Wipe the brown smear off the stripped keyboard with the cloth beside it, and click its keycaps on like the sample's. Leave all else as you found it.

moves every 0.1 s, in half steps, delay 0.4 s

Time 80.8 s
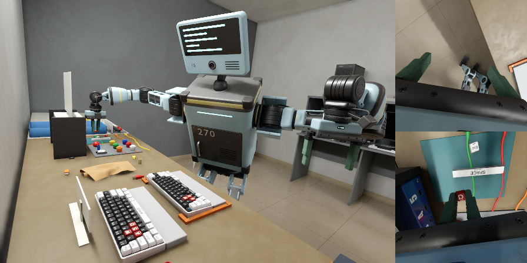C512 R345579563498600501569501573017e416515592 L597546387500600500400500508110e655517430

R576502420500480498500e498500498
R576502420498480498500e490502491
R576500420498480498500e483502485
R576500419500480498500e477504482
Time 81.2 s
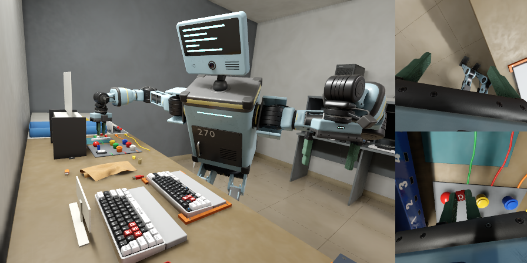C512 R361579545499600501557500582017e420515595 L596546387500600500400500508110e655517430

R576502420500480500500e469508471
R574502421500480500500e464510465
R576502420500478498500e458508456
R576502420500480498500e452516445
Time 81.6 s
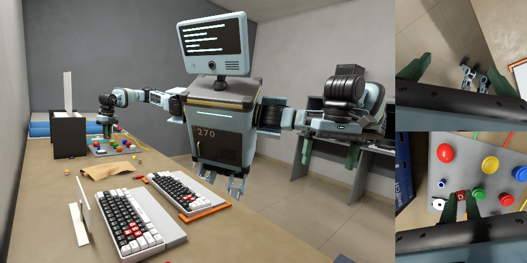C512 R378579528499600500544501590017e419515594 L596546387500600500400500508110e655517430

R576500420500480500500
R574500421500480500500
R576502422500480498500
R576500420500480498500
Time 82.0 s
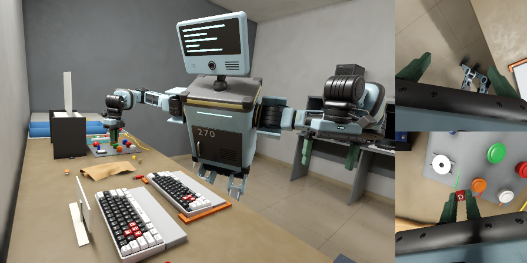C512 R397579508499600500527500596017e411516586 L596546387500600500400500508110e655517430

R576500420500480500500
R576500420498480500500
R576500422498478498500
R576500422500480498500e485520371
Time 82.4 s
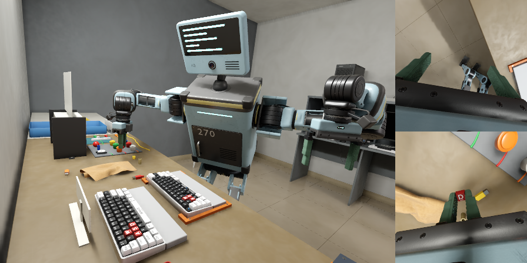C512 R414579491499600500512500599017e399521569 L596546387500600500400500508110e655517430

R576500422500480500500
R576498422500480500500
R578500420500480498500
R576500420500480498500
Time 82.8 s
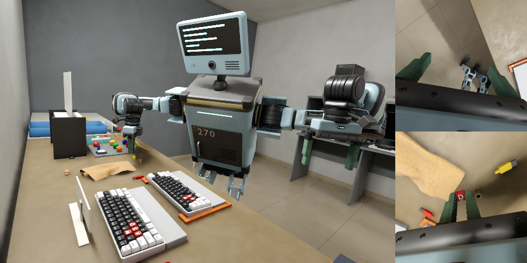C512 R431579474500600500496500600017e391527543 L596546387500600500400500508110e655517430

R576500422498478500500
R576500422498480500500e546502389
R578500422500480500500
R578500422500480498500
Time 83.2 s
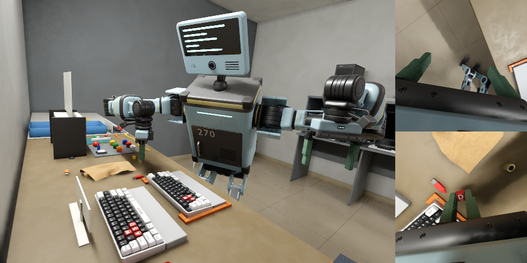C512 R448579456500600500481500598017e393531514 L596546387500600500400500508110e655517430

R578500422498480498500
R575498425498480500500
R576498422498480500500
R576502422500478498500
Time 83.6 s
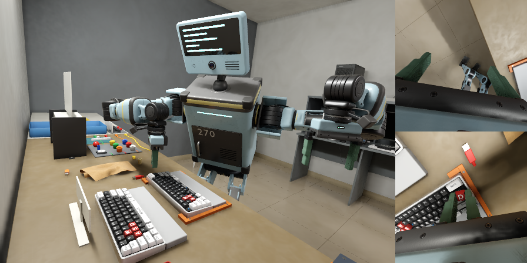C512 R466579439499600500466499594017e403532489 L596546387500600500400500508110e655517430

R576508422500478498500
R571514427498478500500
R557522442498482500500
R538528461498488498500
